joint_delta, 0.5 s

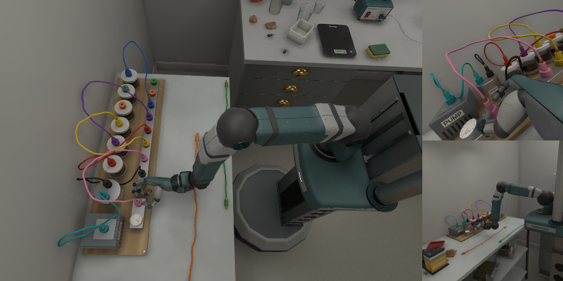R joints -11 71 102 -69 77, 683 155 59, 62 71 -32, 76 -65 3, 16, tips 20 25 106, 17 68 108, 7 44 66. Torso joints 747. Base. Camera 478 358 994, -5 -44 -90, -100 -1 6

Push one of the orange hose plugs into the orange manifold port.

R521422719378435499t497500501i500501500m500499507 B500500500
